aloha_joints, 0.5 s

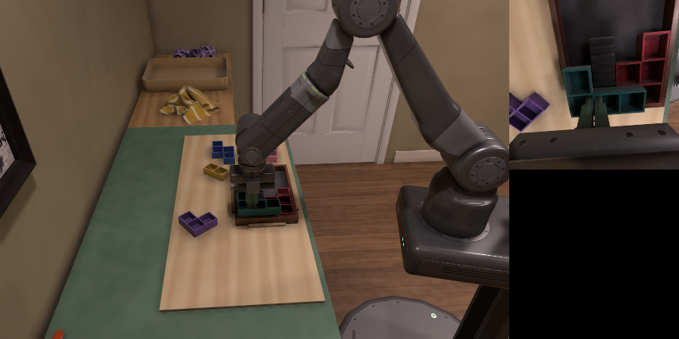R joints -10 49 90 -1 40 86, 558 16 55, 1 -1 -100, -97 -26 0, 2. Torso joints 486. Base. Camera 394 816 746, 16 -80 -57, -98 -20 0
[-0.169, 0.863, 1.569, -0.020, 0.706, 1.493, 0.02, 0.486, 0.000, 0.000, 0.000]

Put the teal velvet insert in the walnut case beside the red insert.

[-0.169, 0.906, 1.569, -0.022, 0.664, 1.494, 0.00, 0.486, 0.000, 0.000, 0.000]
